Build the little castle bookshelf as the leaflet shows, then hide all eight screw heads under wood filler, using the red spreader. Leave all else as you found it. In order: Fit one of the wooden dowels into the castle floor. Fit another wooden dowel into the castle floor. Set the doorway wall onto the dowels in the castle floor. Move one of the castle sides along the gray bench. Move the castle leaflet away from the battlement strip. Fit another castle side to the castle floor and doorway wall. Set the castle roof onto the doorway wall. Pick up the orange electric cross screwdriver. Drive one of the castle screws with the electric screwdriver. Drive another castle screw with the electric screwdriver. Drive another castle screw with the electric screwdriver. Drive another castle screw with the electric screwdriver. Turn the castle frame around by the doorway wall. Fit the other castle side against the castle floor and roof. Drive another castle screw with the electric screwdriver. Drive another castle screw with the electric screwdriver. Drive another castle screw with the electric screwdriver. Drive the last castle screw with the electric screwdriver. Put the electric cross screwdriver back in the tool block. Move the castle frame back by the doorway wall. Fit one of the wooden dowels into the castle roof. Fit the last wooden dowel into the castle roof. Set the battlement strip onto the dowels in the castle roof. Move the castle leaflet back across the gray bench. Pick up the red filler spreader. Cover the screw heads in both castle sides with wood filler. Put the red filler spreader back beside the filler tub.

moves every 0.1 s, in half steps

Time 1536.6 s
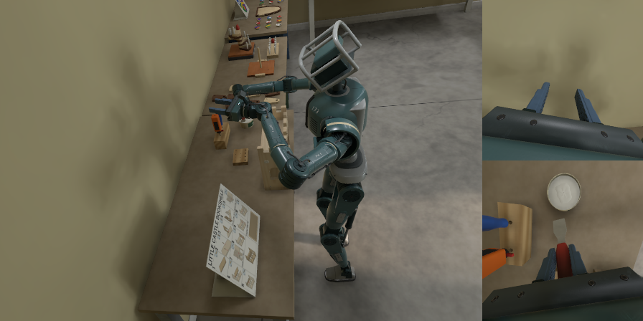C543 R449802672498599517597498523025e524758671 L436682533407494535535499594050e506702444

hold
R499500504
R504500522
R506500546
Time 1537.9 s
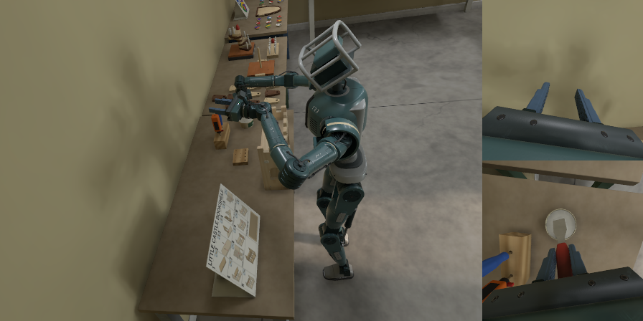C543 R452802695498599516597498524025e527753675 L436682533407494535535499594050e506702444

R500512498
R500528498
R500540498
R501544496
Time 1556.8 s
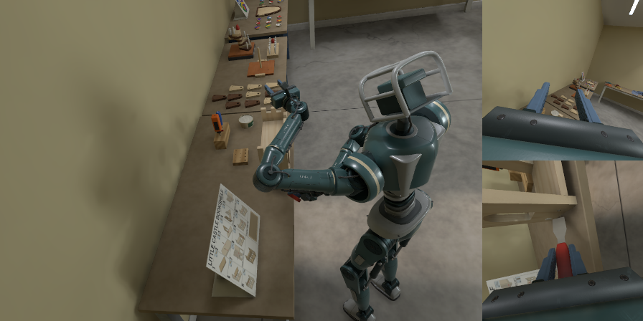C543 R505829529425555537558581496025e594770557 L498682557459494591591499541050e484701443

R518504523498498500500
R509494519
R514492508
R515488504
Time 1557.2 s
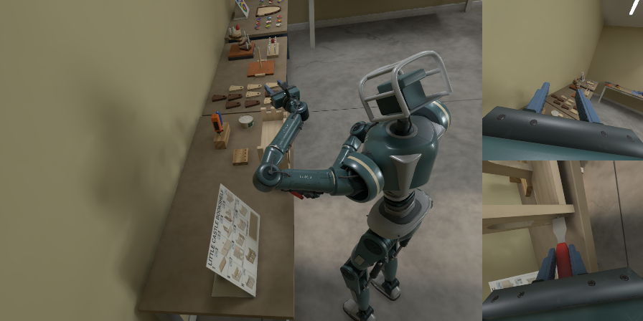C543 R508828532425555536558581496025e597769562 L497682557459494591591499541050e484701443

R515488504
R517488503
R516490501
R515488491
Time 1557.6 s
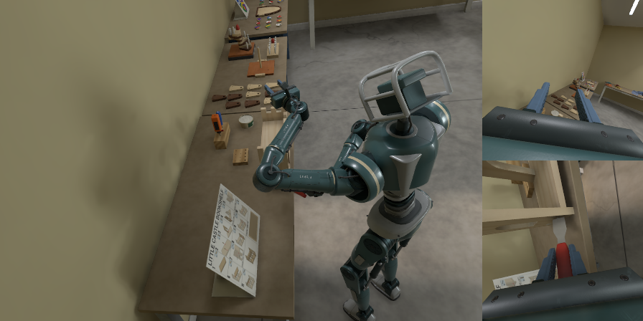C543 R511825531425555536558581496025e598768564 L497682557459494591591499541050e484701443

R515488479504504499500
R511490468508508499500
R508492464510512498500
R504494475506510499500
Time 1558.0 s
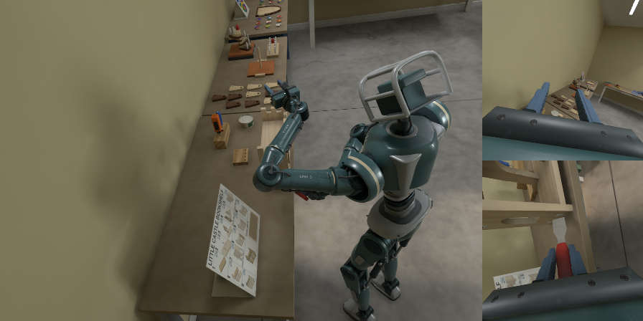C543 R514823525428554544558581497025e596770559 L497682557459494591591499541050e484701443

hold
R500500500
hold
hold
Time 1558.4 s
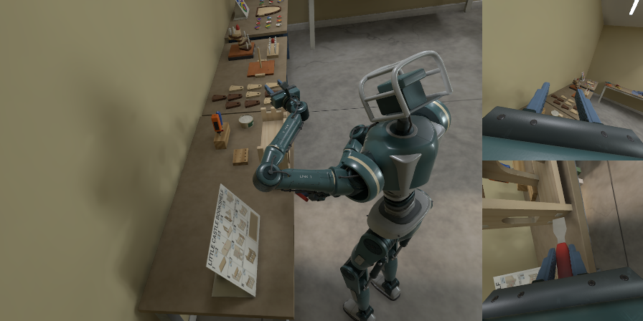C543 R514823525428554545558581496025e595771558 L498682557459494591591499541050e484701443

R505494495493506497500
R510488488485516494500
R515478481474526492500e493504485
R520472476467536487500e490506479
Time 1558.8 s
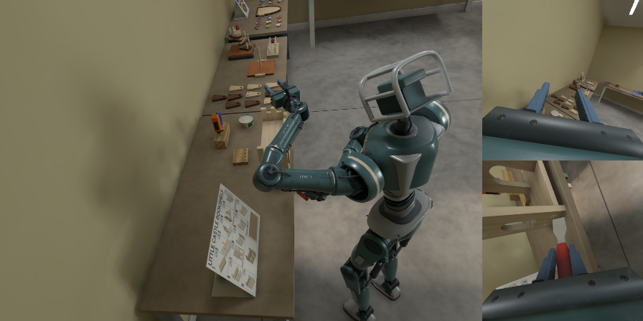C543 R516820522437563546560576477025e595771556 L498682557459494591591499541050e484701443

R526468475463540486500e494510477
R529470479461542486500e498514478
R531472489463542488500
R534472496463542488500
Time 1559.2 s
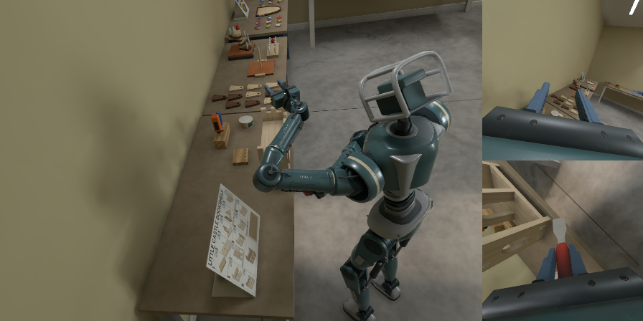C543 R522813518459581542554559439025e594774552 L498682557459494591591499541050e484702443

R535476504466544490500
R537478514468546491500
R541480526468546493500
R545482535468548493500e529518515
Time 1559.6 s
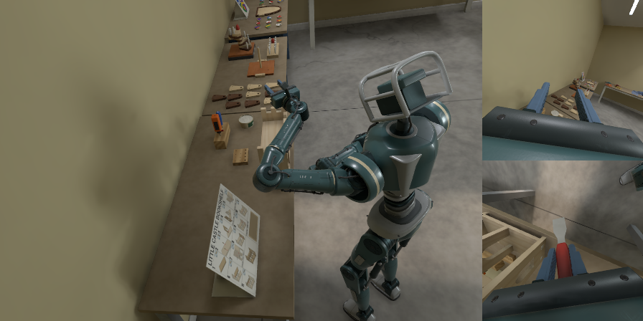C543 R531809522476592531531537412025e598778551 L497682557459494591591499541050e484701443

R547484547470548493500e528502536
R550484556470548493500e532488559
R552488566473550495500e541480574
R553490574473550496500e552476578
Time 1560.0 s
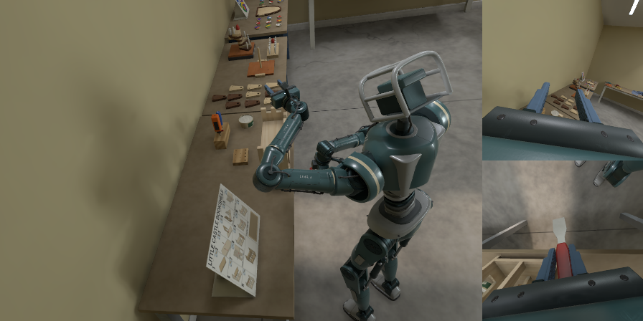C543 R542806535489598516497516401025e605777562 L497682557459494591591499541050e484701443

R554492580475550496500e563470583
R555494586475550496500e573464583
R554496590475550496500e580458580
R552496593475548496500e585454571
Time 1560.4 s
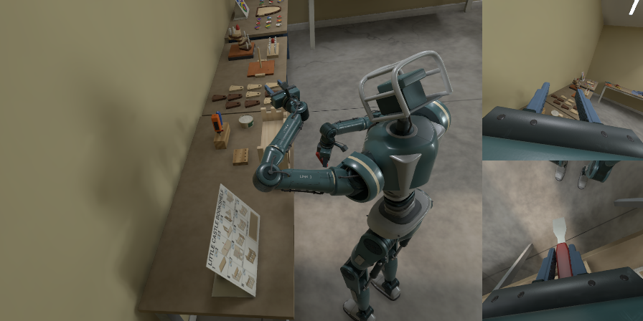C543 R553804553495600500461498408025e621770579 L498682557459494591591499541050e484701443

R553498596477548498500e588468552
R551500595477546498500e586486530
R551504595477546498500
R549504597480546499500
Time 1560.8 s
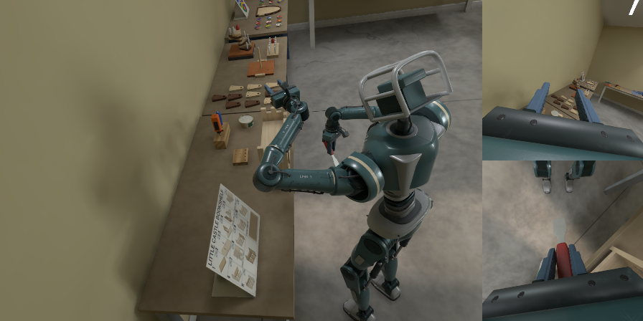C543 R564804574493599485432484429025e639765587 L498682557459494591591499541050e484701443

R547504597482546499500
R545504598480546499500
R543506598480548499500
R545506598480550499500
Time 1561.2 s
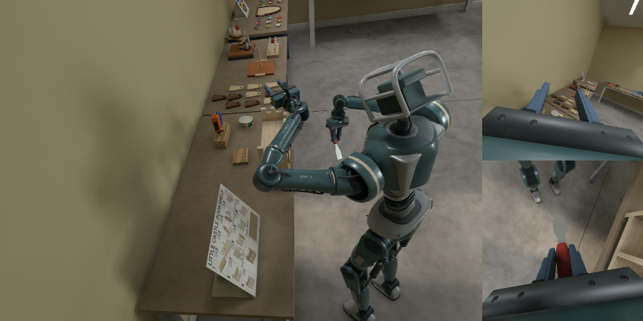C543 R574805596486595473411476460025e652764589 L498682557459494591591499541050e484701443

R543506596478550502500
R538506593478550502500
R533508588476552502500
R530508582476552502500
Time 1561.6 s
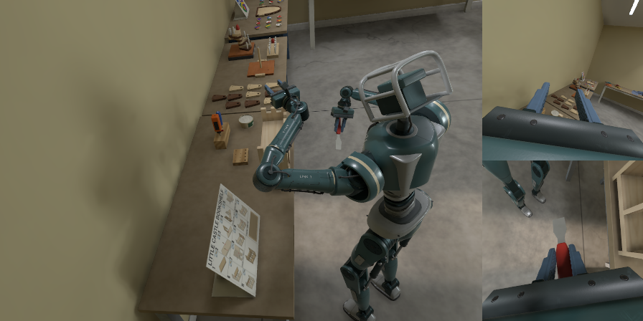C543 R582806615472589465404470501025e657762589 L497682557459494591591499541050e484701443

R527508577476552504500
R522506569477552506500
R518508560477552506500
R513508555476550504500
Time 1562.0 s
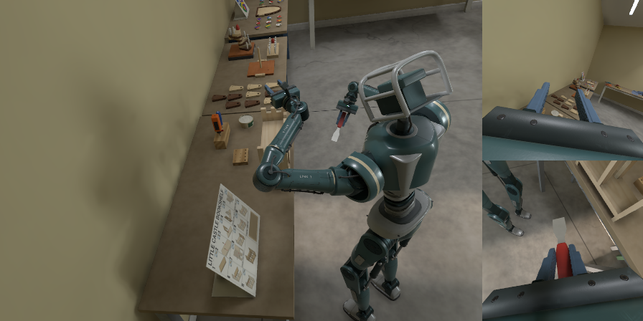C543 R587808630454581463414471542025e656762589 L498682557459494591591499541050e484701443

R510508547475550506500
R505506540475550508500
R503508532473550511500
R498504527472550513500
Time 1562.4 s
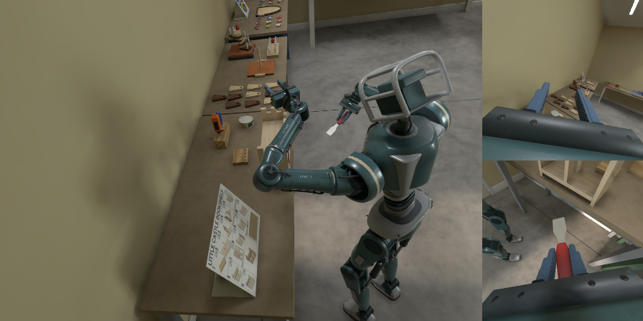C543 R588809638436570469438477575025e656763588 L498682557459494591591499541050e484701443

R495504521472548515500
R495504517472548515500
R494504511474546515500
R493504509476544514500
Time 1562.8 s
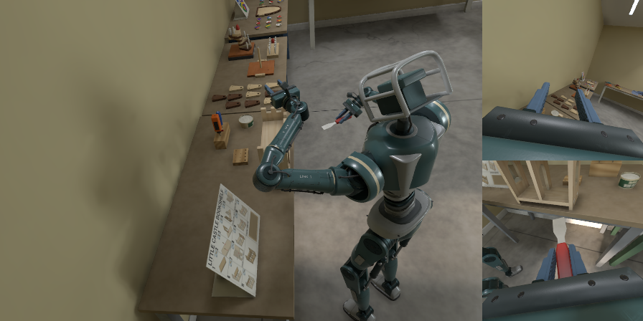C543 R587810641420557481471490595025e660769584 L498682557459494591591499541050e484701443

R493504507480534512500
R495502505487522508500
R496500501494510503500
R500500500498504500500
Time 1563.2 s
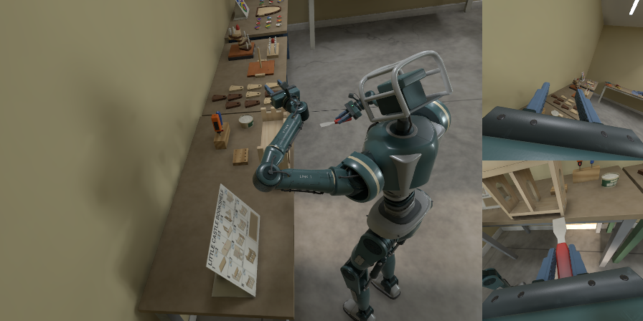C543 R586810642415551488485497599025e664772581 L498682557459494591591499541050e484701443

hold
hold
B501499501
B505497506
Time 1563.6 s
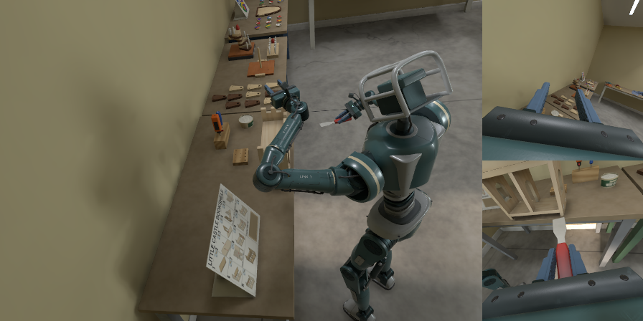C543 R586810642415551489485497599025e664772581 L497682557459494591591499541050e484701443

R500500500 B514492515
B524487526
B534482536
B543478544
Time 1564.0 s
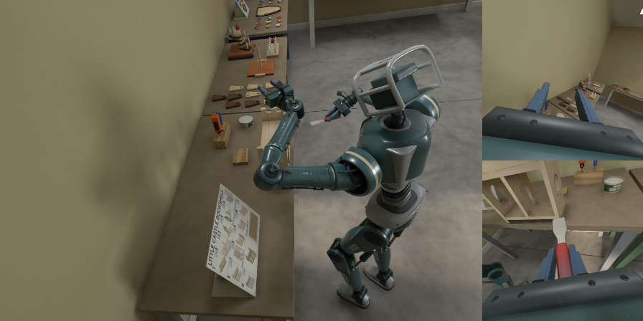C543 R569810652416551481477497597025e655772595 L489682559451494587587499549050e485701445

B550474552
B555471558
B558470562
B560470563
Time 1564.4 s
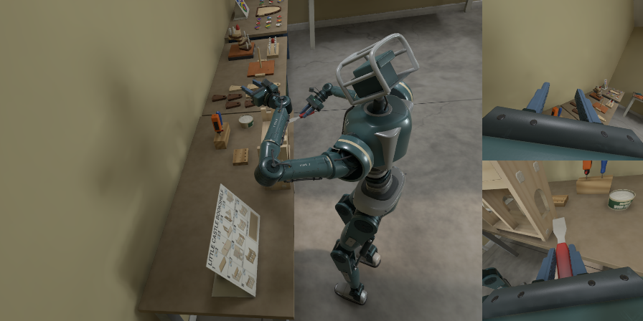C543 R533810669421551467460497592025e628772626 L470682563437494577577499563050e486701449

B559470562
B556472559
B552473556
B547476550
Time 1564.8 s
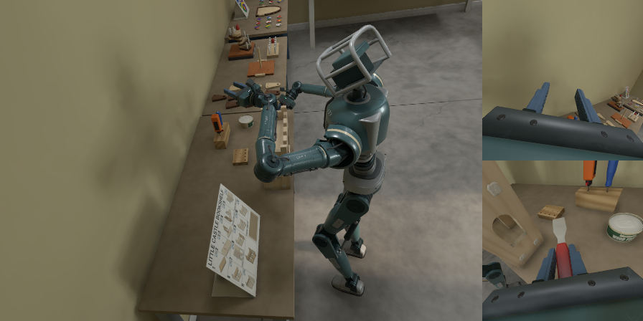C543 R494810678428551454445497583025e594772653 L450682563424494565565499576050e486701454

B540479542
B530484532
B520489523
B510495511
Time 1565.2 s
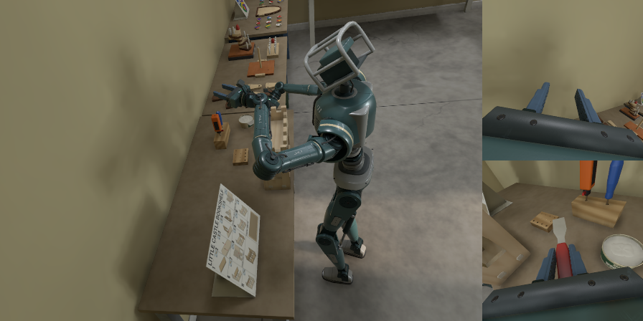C543 R474811680432551447437498578025e573772666 L440682562419494558558499581050e486701457

hold
hold
hold
hold
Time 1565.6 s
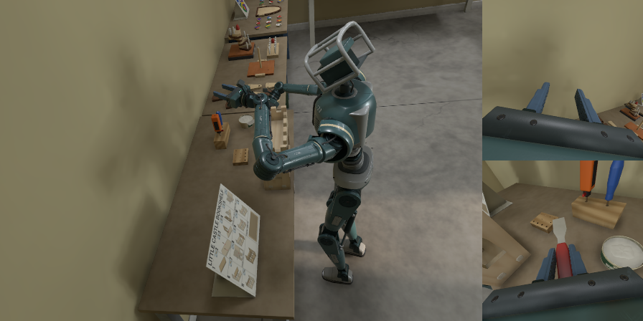C543 R474810680432551448438497578025e572772666 L440682562419494558558499581050e485701457

hold
R502510489
R506524475
R511544456
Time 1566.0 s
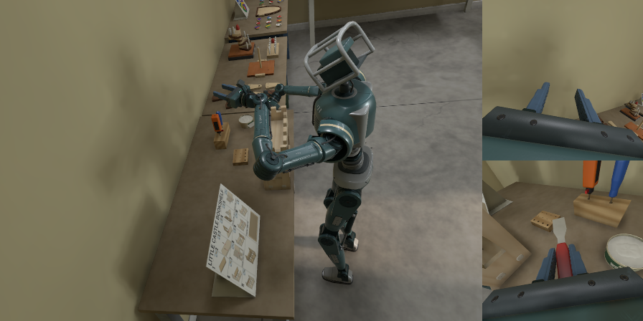C543 R475814677432551448438497578025e574774665 L440682562419494558558499581050e485701457

R515558443
R517564434
R516562436498500502500
R512550451
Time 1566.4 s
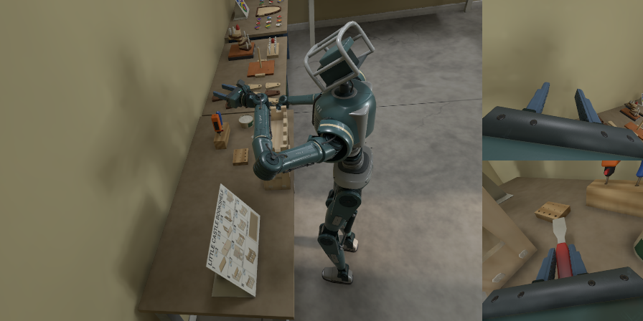C543 R478827663432550447438497578025e580781660 L440682562419494558558499581050e485701457

R509532468
R506516485
R501506494
hold
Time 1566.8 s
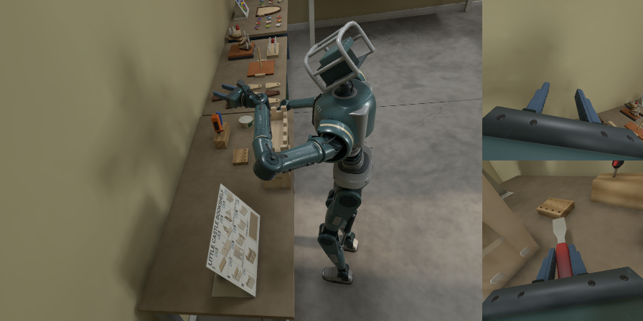C543 R479831661432550447438497578025e581783658 L440682562419494558558499581050e485701457

hold
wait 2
R502498500
R504498497
hold
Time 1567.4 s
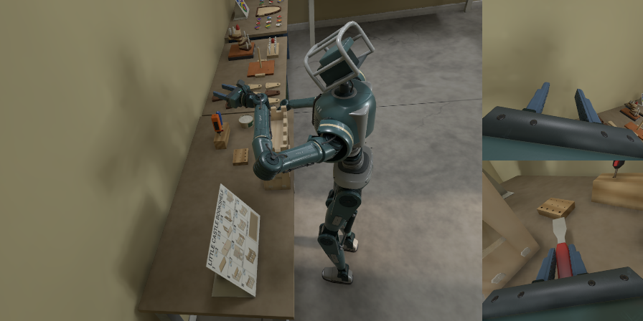C543 R479830660432550447438497578025e582783658 L440682562419494558558499581050e485701457

R500500500
hold
hold
R500524500
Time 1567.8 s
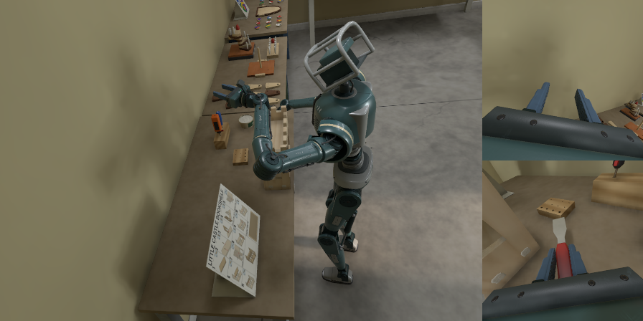C543 R479831660432550447438497578025e582783658 L440682562419494558558499581050e485701457

R500548500
R500548498
R500530500
R500518500502500500500
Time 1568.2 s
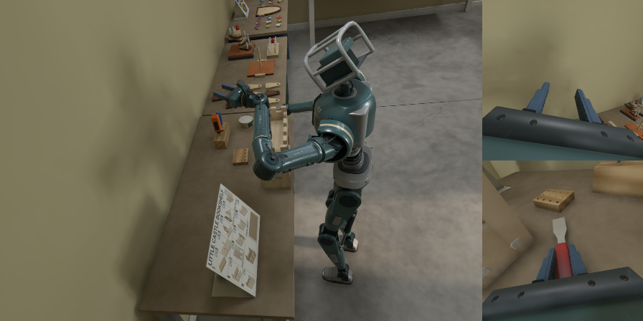C543 R479839660432550447438497578025e578786655 L440682562419494558558499581050e485701457

R500510500502500500525
hold
hold
hold
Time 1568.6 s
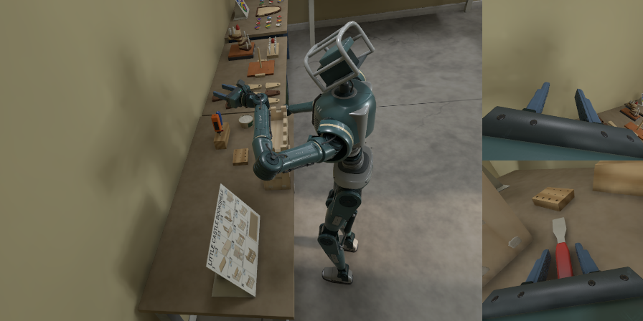C543 R479840660432551448438497578050e578786654 L440682562419494558558499581050e485701457

hold
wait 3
R502490502
R505476505
R510452509
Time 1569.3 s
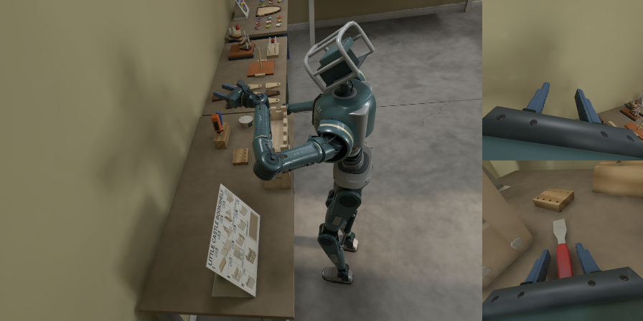C543 R479838661432551448438497578050e579785655 L440682562419494558558499581050e485701457

R512436510
R512436510503500495500
R510446509506500489500e526466536
R507466505513500482500
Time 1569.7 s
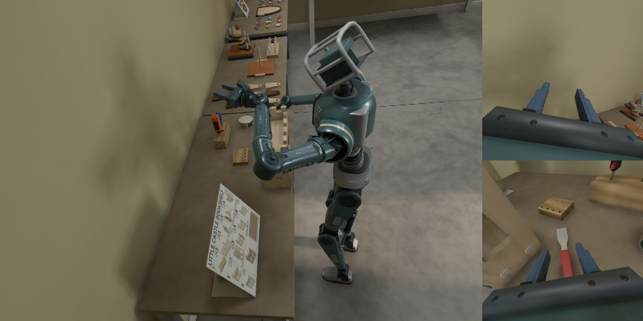C543 R482825663434555449438497578050e586780662 L440682562419494558558499581050e485701457

R504484501518500477500
R502494500520500474500
R500498502522500472500
R500500502524500472500
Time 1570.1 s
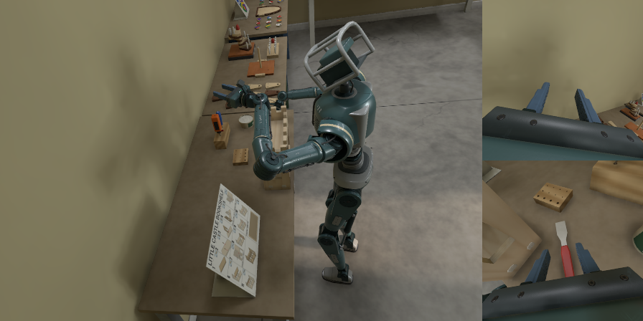C543 R482823663446573458437497578050e584773667 L440682562419494558558499581050e485701457

R502500502523500470500
R502498502523500470500
R502498502522500472500
R502498502522500472500
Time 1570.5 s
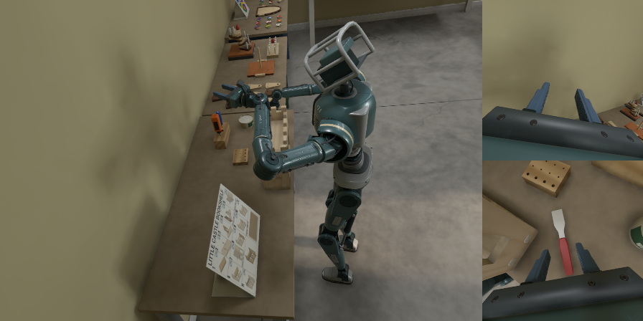C543 R483823663463589472437498577050e577770669 L440682562419494558558499581050e485701457

R502498502523498470500
R503496504523500470500
R502496502523500470500
R505496503522500472500
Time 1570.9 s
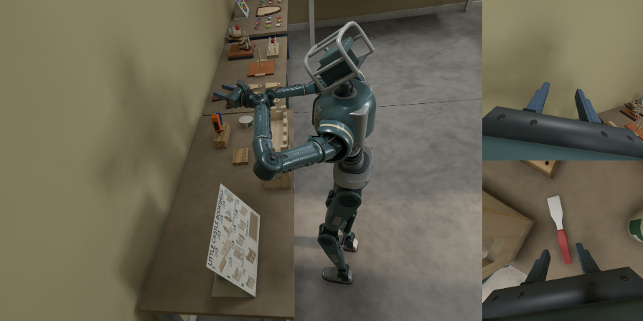C543 R483822664484598488436499577050e567767669 L440682562419494558558499581050e485701457

R503494504520500474500
R502494502515500481500
R502496500510500488500
hold
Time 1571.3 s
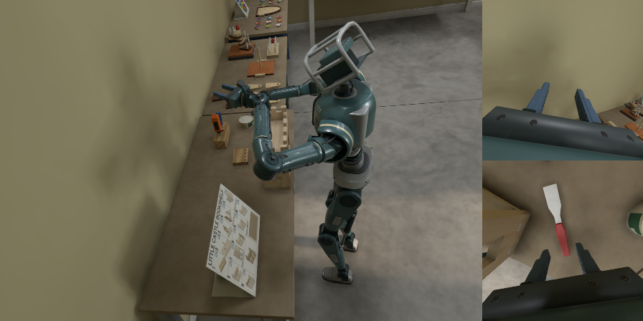C543 R484821664498600500436499577050e560766667 L440682562419494558558499581050e485701457

hold
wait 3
R500502500
hold
hold
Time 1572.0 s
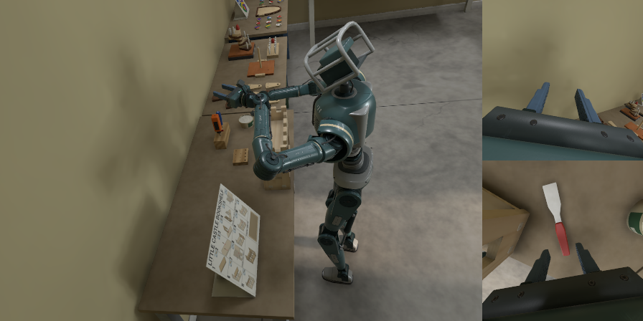C543 R484821664499600500436499577050e560766667 L440682562419494558558499581050e485701457

hold
R500520498
R500544498
R500564498
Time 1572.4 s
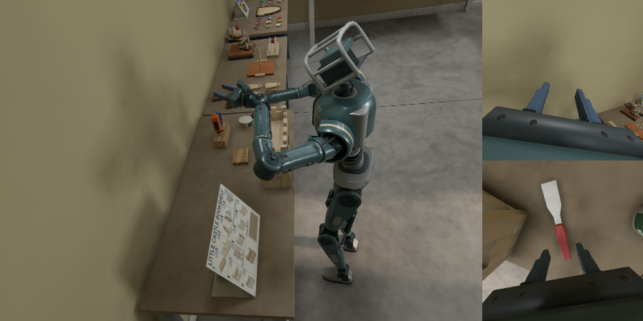C543 R484827664499600500436499577050e559768665 L440682562419494558558499581050e485701457

R502574500
R502568500
R500552500
R500534500
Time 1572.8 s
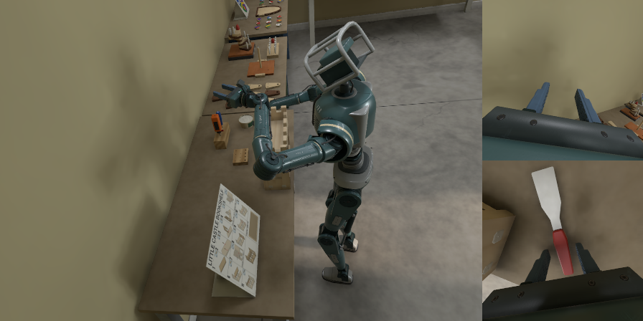C543 R484841664499600500436499577050e558772662 L440682562419494558558499581050e485701457

R500522502e495500497
R500510500
hold
hold
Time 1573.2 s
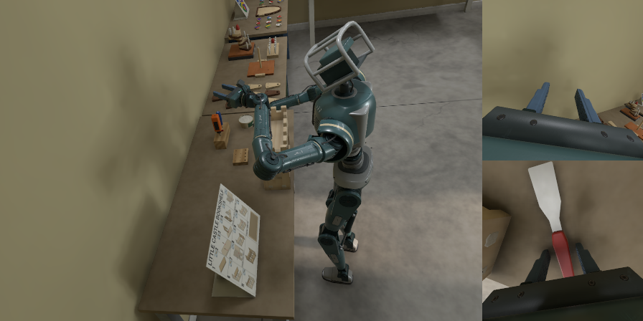C543 R484843664499600500436499577050e558772661 L440682562419494558558499581050e485701457

R500500500500500500460
R500500500500500500460
R500500500500500500460
R500500500500500500463
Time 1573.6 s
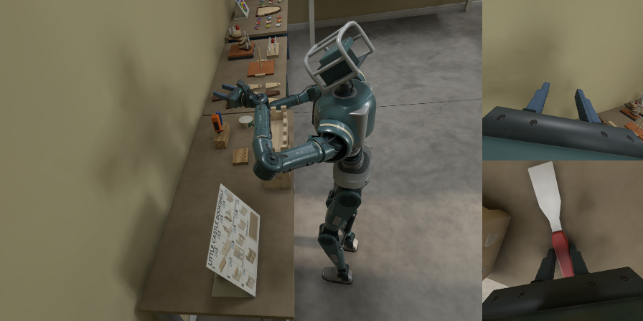C543 R484843664499600500436499577025e558772661 L440682562419494558558499581050e485701457

hold
hold
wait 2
R500486500
R500470502
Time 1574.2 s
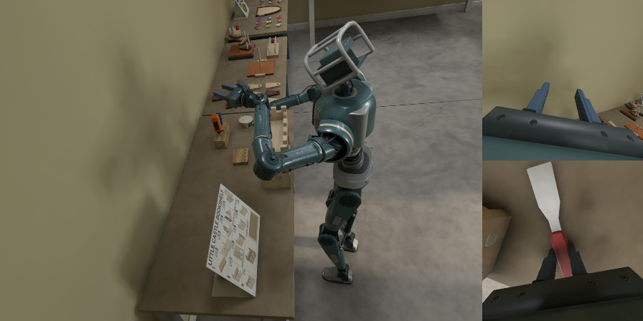C543 R484842664499600500436499577024e558772661 L440682562419494558558499581050e485701457

R499446504502498500500
R499428508502492500500
R499418520504482501500
R500416535506472501500
